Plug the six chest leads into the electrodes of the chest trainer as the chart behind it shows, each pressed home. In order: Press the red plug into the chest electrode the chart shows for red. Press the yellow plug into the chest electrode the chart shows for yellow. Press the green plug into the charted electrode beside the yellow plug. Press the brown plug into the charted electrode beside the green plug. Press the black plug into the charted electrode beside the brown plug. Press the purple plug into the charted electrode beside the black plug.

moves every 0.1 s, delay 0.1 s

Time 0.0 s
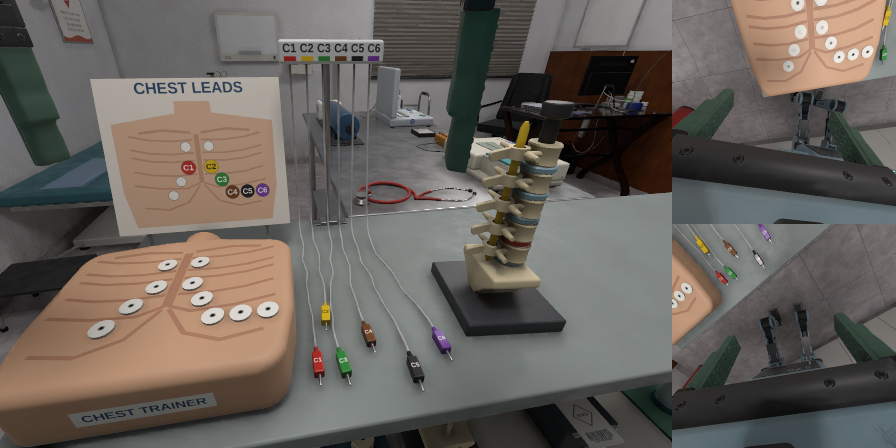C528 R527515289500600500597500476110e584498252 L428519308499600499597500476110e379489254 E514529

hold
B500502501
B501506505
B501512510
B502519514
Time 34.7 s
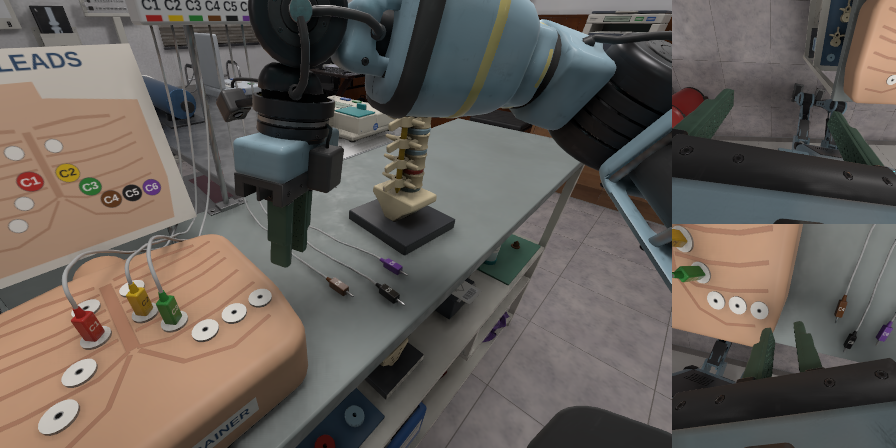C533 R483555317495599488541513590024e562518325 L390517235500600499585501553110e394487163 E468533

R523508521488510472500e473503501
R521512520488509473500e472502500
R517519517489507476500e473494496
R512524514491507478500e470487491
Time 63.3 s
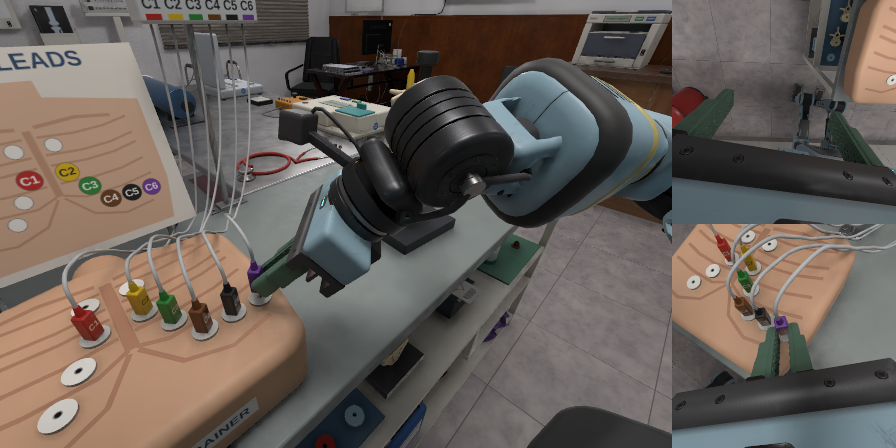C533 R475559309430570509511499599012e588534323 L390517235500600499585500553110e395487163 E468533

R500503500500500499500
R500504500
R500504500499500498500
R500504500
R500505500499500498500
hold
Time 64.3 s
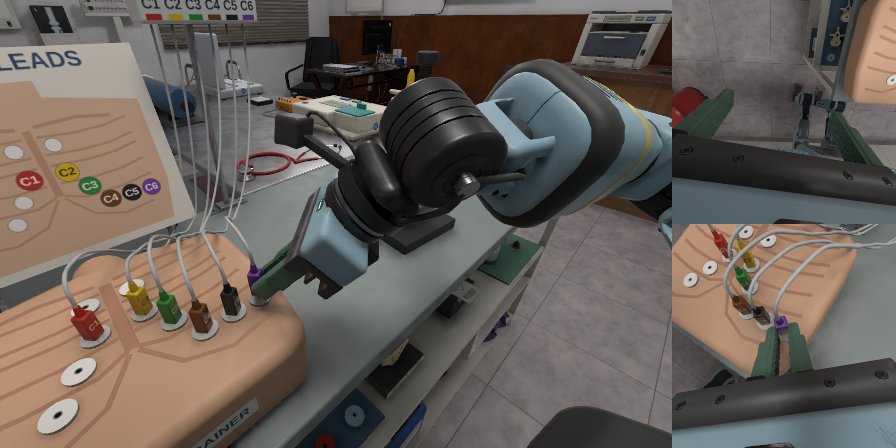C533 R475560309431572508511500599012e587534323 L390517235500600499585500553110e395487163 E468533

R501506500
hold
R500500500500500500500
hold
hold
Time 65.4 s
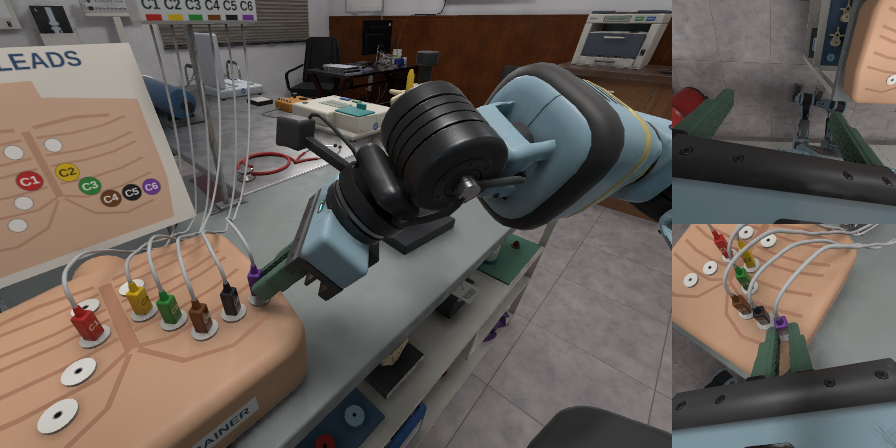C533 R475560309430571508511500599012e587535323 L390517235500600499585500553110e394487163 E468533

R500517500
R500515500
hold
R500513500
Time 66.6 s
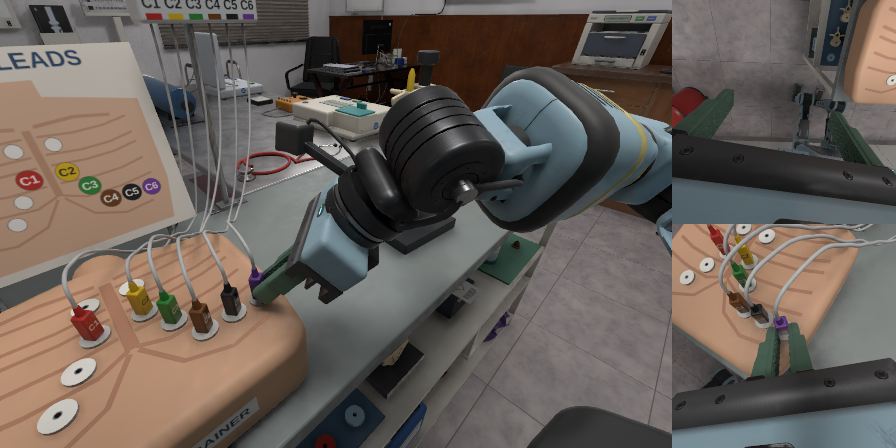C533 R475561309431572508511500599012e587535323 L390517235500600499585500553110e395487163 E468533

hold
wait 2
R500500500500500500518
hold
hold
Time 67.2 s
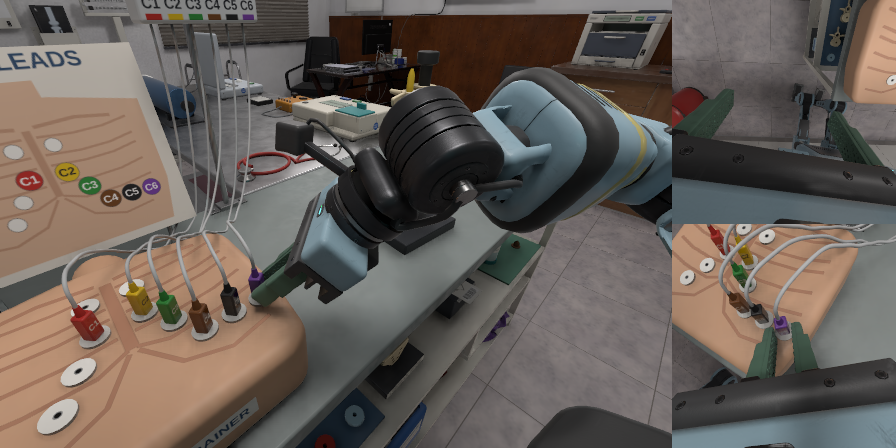C533 R475561309431572508511500599026e587535323 L390517235500600499585500553110e395487163 E468533

hold
R502499500
R505495499
R509488501500500499500
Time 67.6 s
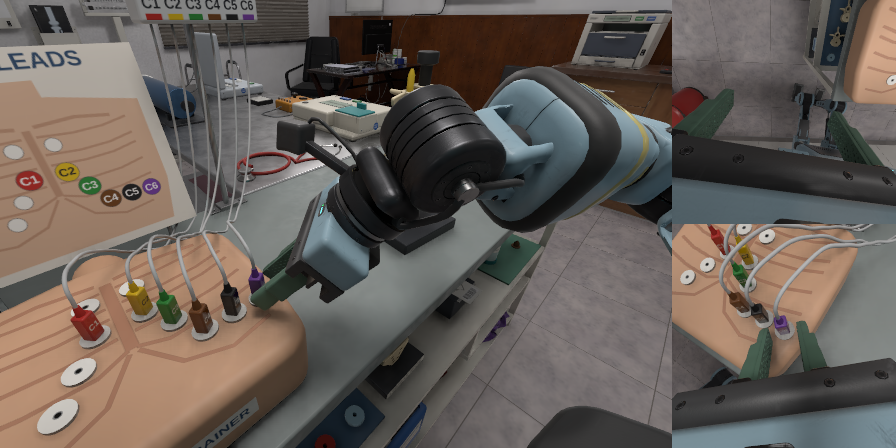C533 R476561309431572508511500599030e587535323 L390517235500600499585500553110e395487163 E468533

R514481504500500497500
R518475511499500494500
R519469520499500489500
R519467526499500485500
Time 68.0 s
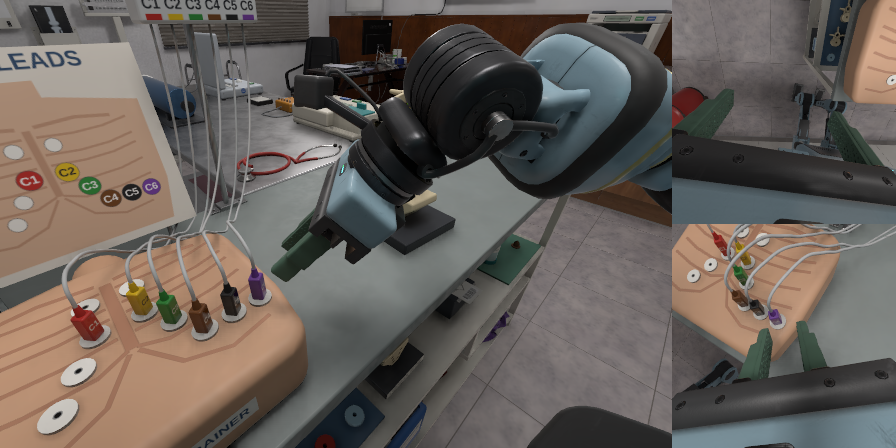C533 R483552312436577507512500599030e590532322 L390517235500600499585500553110e394487163 E468533

R517468526498500484500
R514473523498500486500
R509482516499500491500
R504491509500500495500e490498503
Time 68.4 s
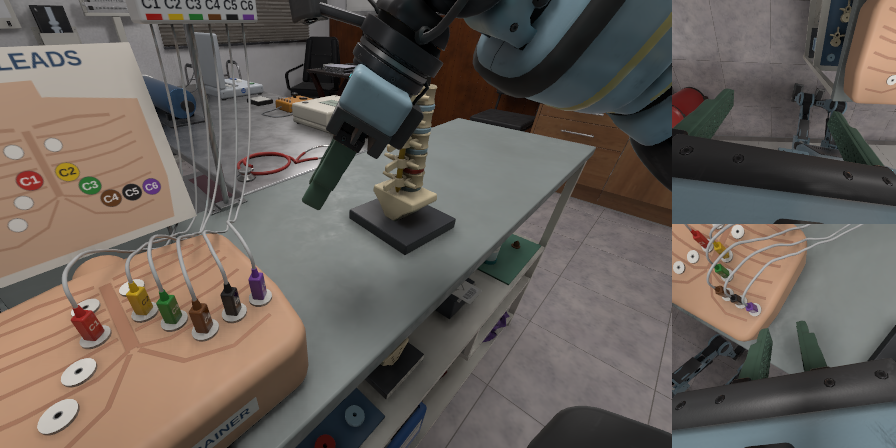C533 R489539323453588505511500599030e585525322 L390517235500600499585500553110e395487163 E468533

R501496504
hold
hold
hold
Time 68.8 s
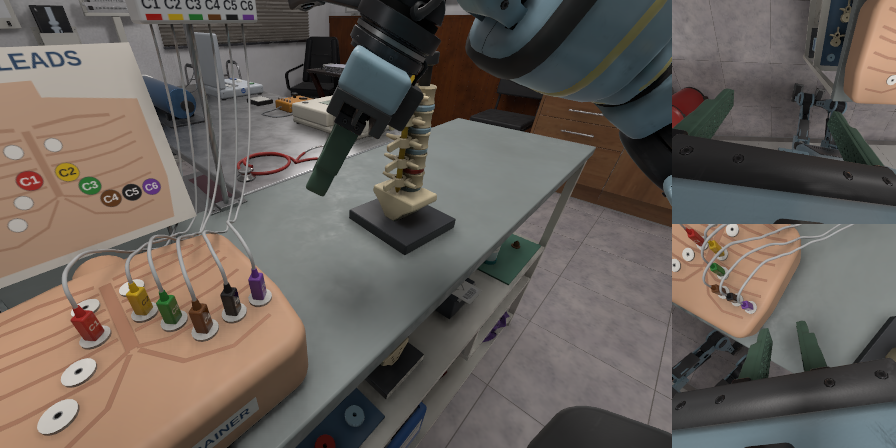C533 R490537324456590505511500599030e582524323 L390517235500600499585500553110e395487163 E468533

hold
hold
hold
hold
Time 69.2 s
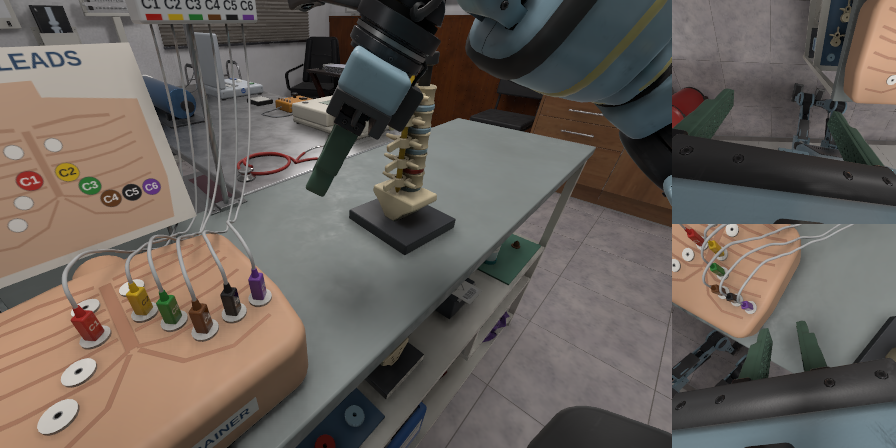C533 R490537324456590505511500599030e582524323 L390517235500600499585500553110e395487163 E468533

hold
hold
hold
hold
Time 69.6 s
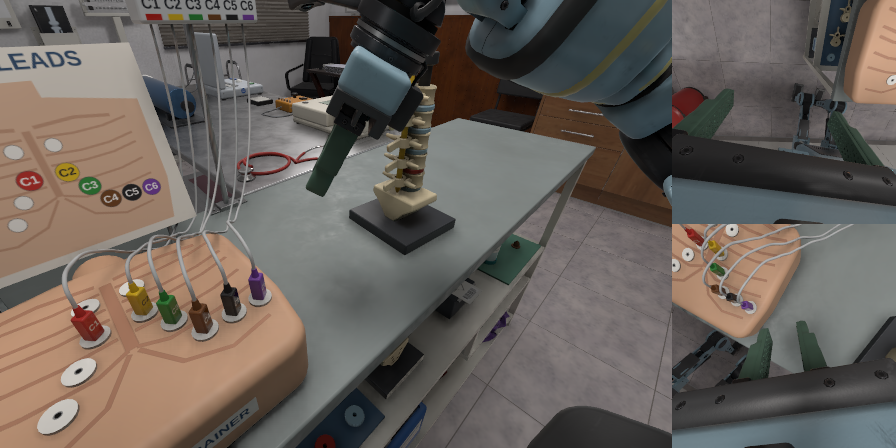C533 R490537324456590505511500599030e582524323 L390517235500600499585500553110e395487163 E468533

done
